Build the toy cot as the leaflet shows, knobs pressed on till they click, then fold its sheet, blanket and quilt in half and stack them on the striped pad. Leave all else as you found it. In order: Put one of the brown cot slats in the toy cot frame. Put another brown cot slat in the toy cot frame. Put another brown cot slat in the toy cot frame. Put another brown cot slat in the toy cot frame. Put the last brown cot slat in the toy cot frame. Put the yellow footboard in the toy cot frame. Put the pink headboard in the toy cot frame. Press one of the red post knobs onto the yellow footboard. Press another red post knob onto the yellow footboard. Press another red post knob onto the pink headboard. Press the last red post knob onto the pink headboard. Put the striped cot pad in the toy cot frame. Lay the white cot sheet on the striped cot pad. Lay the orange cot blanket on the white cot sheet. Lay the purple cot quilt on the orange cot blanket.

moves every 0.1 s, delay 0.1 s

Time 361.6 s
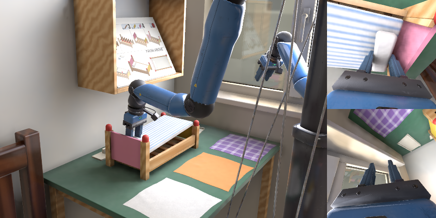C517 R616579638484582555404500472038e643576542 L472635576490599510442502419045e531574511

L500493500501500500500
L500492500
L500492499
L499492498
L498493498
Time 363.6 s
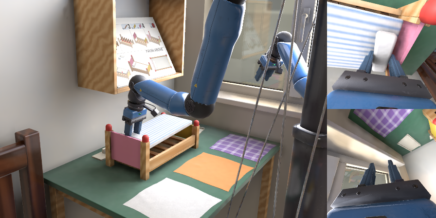C517 R616579638484582555404500472038e643576542 L471631574487599507442498419045e532574510

L500503500498500502500
L500504501498500502500
L500505500
L500505500
L501505500500500500500
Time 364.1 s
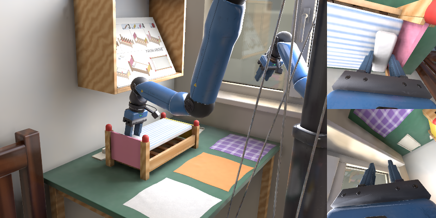C517 R616579638484582555404500472038e643576542 L471634574485599504442494419045e531574511

L501505500
L500505500
L500505500
L500504500
L500504500
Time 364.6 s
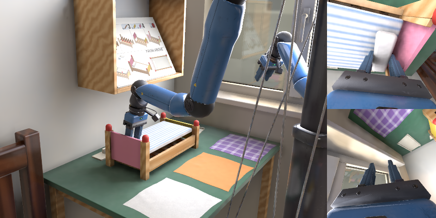C517 R616579638484582555404500472038e643576542 L471637575485599504442494419045e531574511

L500503500
L500502500
hold
hold
hold
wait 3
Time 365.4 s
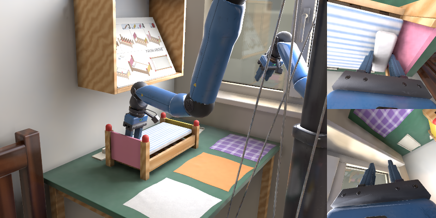C517 R616579638484582555404500472038e643576542 L471638575485599504442494419045e531574512

L501501500
L501502500
L501503500
L500504500
L500504500
L501505500
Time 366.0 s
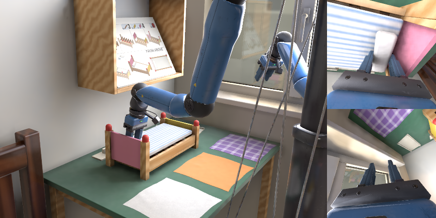C517 R616579638484582555404500472038e643576542 L471640575485599504442494419045e531573512

L501505500
L500499500
hold
L499499501
hold
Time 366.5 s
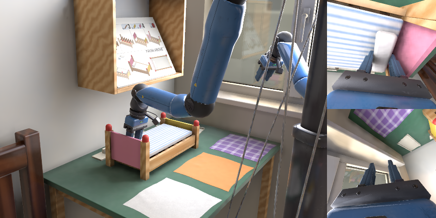C517 R616579638484582555404500472038e643576542 L471640575485599504442494419045e531573512

hold
hold
L501499499500499500500
L501498499
L502498499
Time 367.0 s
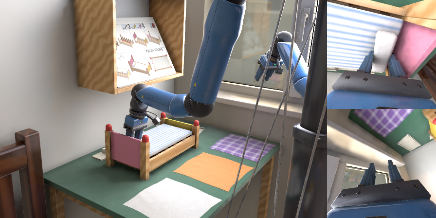C517 R616579638484582555404500472038e643576542 L471640575484599503442494418045e531574512

L502499499
hold
L500499500500500499500
hold
L500500500500500500500
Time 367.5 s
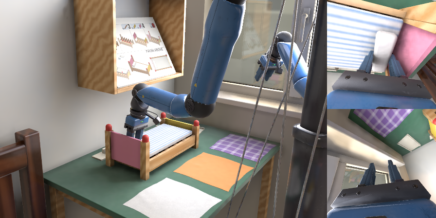C517 R616579638484582555404500472038e643576542 L472639574485599503442494419045e532574512

hold
hold
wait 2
L500501500
L500502500
L500503500
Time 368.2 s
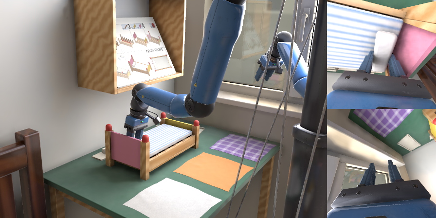C517 R616579638484582555404500472038e643576542 L472640574485599503442494419045e532574512

L500504500
L500505500
L500505500
L500505500
L500504500
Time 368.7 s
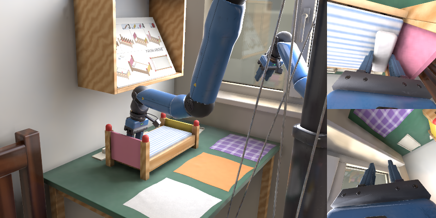C517 R616579638484582555404500472038e643576542 L472643574485599503442494419045e531573512

L500504500
L501503500
L501502500
L500502500
L500502500
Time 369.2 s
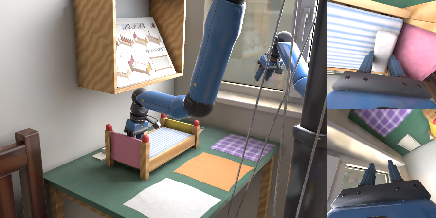C517 R616579638484582555404500472038e643576542 L472644575485599503442494419045e531573512

hold
hold
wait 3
L500501500500500500510
L500499500500500500507
hold
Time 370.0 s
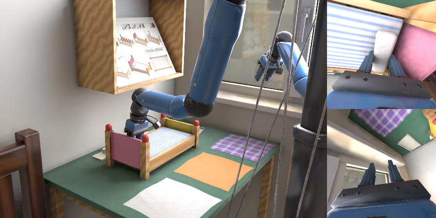C517 R616579638484582555404500472038e643576542 L472644575485599503442494419055e531573512

hold
hold
hold
hold
hold
hold
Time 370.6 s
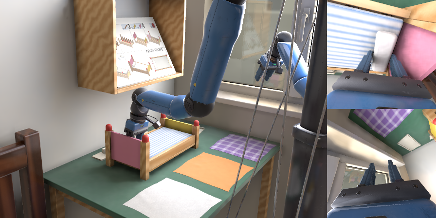C517 R616579638484582555404500472038e643576542 L472644575485599503442494419052e531573512

R496503497499498499514 L501494500
R492506493499495499500 L501488500
R487509488498491498500 L501483500
R483512485497489497500 L502479500
R479515482496487497500 L505476500500499500500
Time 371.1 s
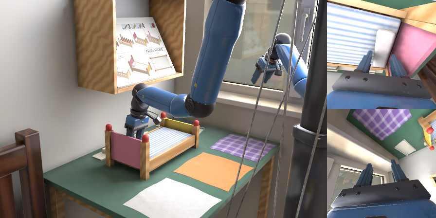C517 R611583633480584551408502460052e644576540 L472637575485599504442494419052e532574511

R476518479496485497500 L509477500501496499500
R475519478495484496500 L515482499501493499500
R475518478495483496500 L520488498502492499500
R475518478496483496500 L522491498502490498500
R475519478496484496500 L523492497503489498500
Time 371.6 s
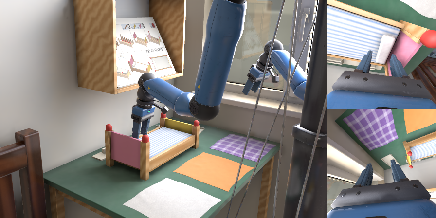C517 R596594619474590535427505432052e646576536 L482627574486599505456498410052e537575507

R476519478495484496500 L524493497503489498500
R476518478495484496500 L524494497503489497500
R477518478496484496500 L522494497503489498500
R478518478497484495500 L521496497502489498500
R479518478498484495500 L518498494502489497500
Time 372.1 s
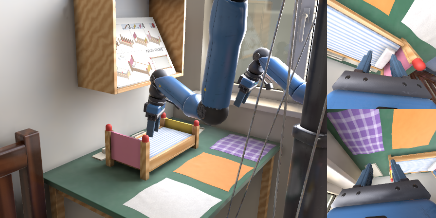C517 R584604608474594521449505414052e646576536 L494624573488599507474504404052e542576501

R480519478499484494500 L515501492502489497500
R481519477500484494500 L512504490501489497500
R481518477500484494500 L510505490501489497500
R482519477500484493500 L509506489501489497500
R482519478500484493500 L509506489501489498500
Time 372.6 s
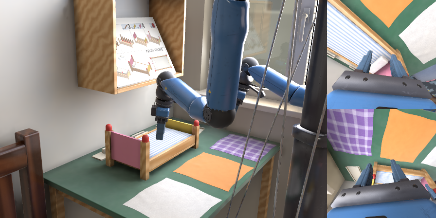C517 R574615595481597514479510403052e645576538 L501626568492599508496508400052e546576495

R482518478500484494500 L509506489501489498500
R481518478500484494500 L509506489501489497500
R482519478500484493500 L509506488501489497500
R482518478500485493500 L508506489501489498500
R483517480500486494500 L508506490501490498500
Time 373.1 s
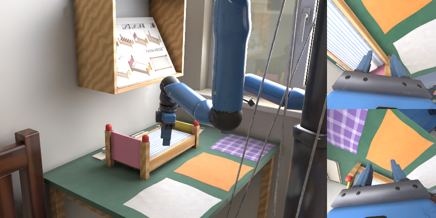C517 R564625582490599510511511401052e640576540 L506630562494599508518509402052e550576488

R486515483500487495500 L507504491501491498500
R488512486500489496500 L506503492501492498500
R491509488500491497500 L505503494501494498500
R493507491500494498500 L504503496501496499500
R495505494500496498500 L502502497500497499500
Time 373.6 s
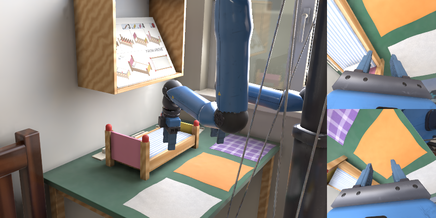C517 R558632575496599510530511405052e635576542 L509632558496599510531511405052e552576484

R498502497
hold
R500500500
hold
B500500501
B499500507
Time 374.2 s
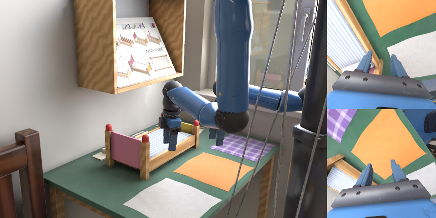C517 R557633574497599510532510406052e635576542 L509632558497600509532510406052e552576484

B497500519
B494499533
B492498545
L501499498 B491498554
B490498563
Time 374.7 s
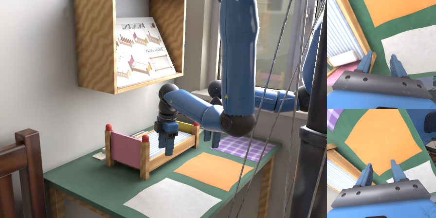C517 R549633564496599509545510411052e630576543 L504632541496600509545510411052e557576474

B488498569
B488498571
B488498571
B489498569
B489498564
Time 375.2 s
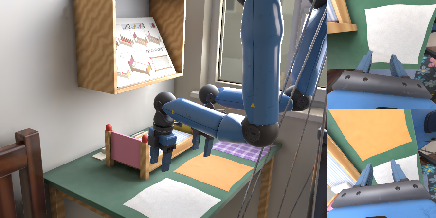C517 R537633539493599508569510428052e621576543 L500632504493599507569510428052e569576457

B491498556
B492498547
B494499534
B497500521
hold
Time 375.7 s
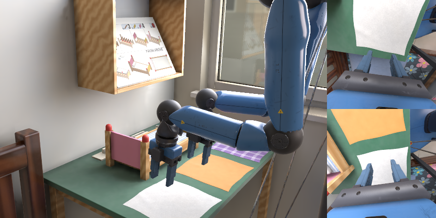C517 R534632527492599507578510438052e616576542 L502632487492599506578510438052e579576449

hold
hold
hold
hold
hold
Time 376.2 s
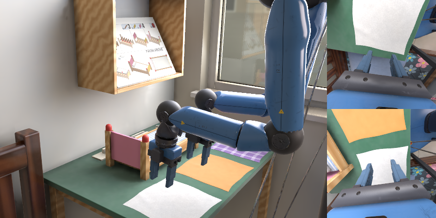C517 R534633528492599507578510438052e616576542 L502632488492600506578510438052e578576449

hold
hold
hold
R499503501 L499503500
R499507501499500499500 L499507501499500499500
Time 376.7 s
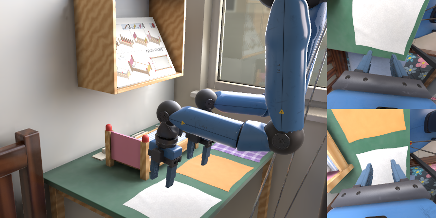C517 R533633528492599507578510438052e616576542 L502633488492600506578510438052e578576449

R498512501 L498512501
R496515501499500499500 L496516501499500498500
R495519501498500498500 L496520501498500498500
R495522502498500497500 L495522502498500498500
R495523502498500497500 L495523502498500497500
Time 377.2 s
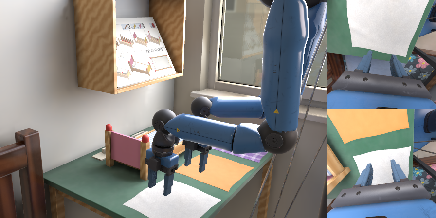C517 R531644529497600504578505438052e611575542 L500644489497600503578504438052e574576451

R495523502498500498500 L495523502498500497500
R496523502498500498500 L495523502498500498500
R497522502498500498500 L496522501498500499500
R497520501 L498521500499500499500
R499519500 L499519501
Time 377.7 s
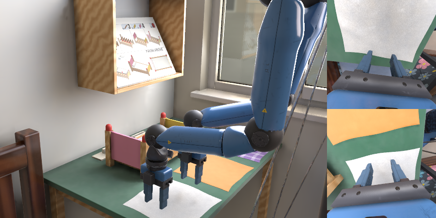C517 R529656529500600501578500438052e605574541 L498656489500600500578500438052e567576455

R500516500 L500515500
R500512500 L500512500
R500509500 L500509500
R500506500 L500506500
L500503500
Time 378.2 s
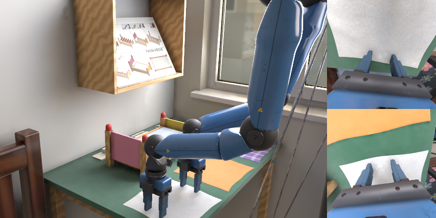C517 R529662529500600501578500438052e602573541 L497662489500600500578500438052e565576456

R500500500
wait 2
R500501500
L500502500
R500501500 L500503500
R500502500 L500503500
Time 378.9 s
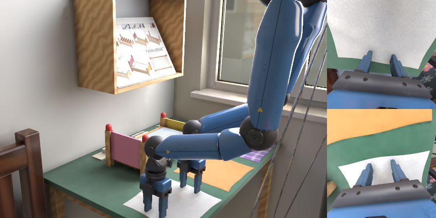C517 R529663529500600501578500438052e602573541 L497663489500600500578500438052e564576456

R500502500 L500502500
R500502500 L501503500
R500503500
hold
R500502500
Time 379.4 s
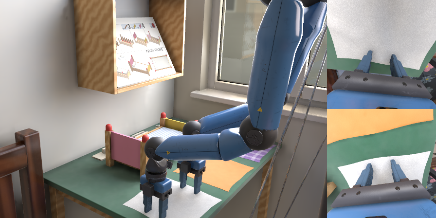C517 R529663529500600501578500438052e601573541 L497663489500600500578500438052e564576456

hold
hold
R500502500500500500490 L500503500500500499490
hold
hold
hold
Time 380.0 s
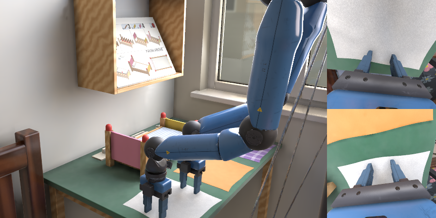C517 R529663529500600501578500438042e601573541 L497663489500600500578500438042e564576456

R500503500
hold
hold
R500502500
L501504499
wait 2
R500502500500500500490 L501503499500500500490
hold
L501504499
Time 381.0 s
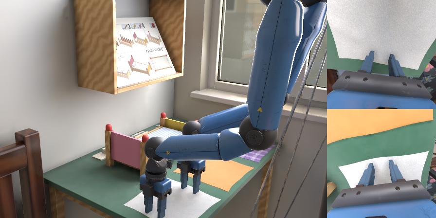C517 R529663529500600501578500438042e601573541 L497663489500600500578500438042e564576456

hold
R500503500
R500503501500500500497 L501503500500500499497
hold
hold
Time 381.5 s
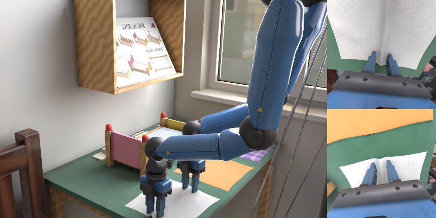C517 R529663529500600500578500438030e601573541 L497663489500600500578500438031e564576456

R501502501
L500504500
hold
R500502500500500500503
hold
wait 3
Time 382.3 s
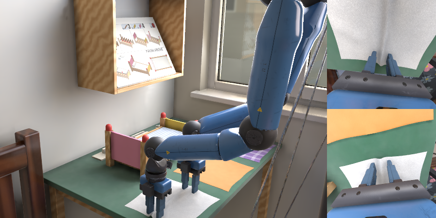C517 R529663529500600500578500438033e601573541 L497663489500600500578500438031e564576456

R501502501500500500497
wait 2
R501503500 L501504500500500500497
R500503500500500499497
R500503501 L500503500
R500503501500500500497
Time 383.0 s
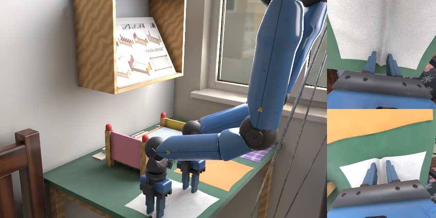C517 R529663529500600500578500438026e601573541 L497663489500600500578500438031e564576456

L501504500
R501502500500499500497
L501503500500500499497
R501503501500500500497
L500504500500500499497
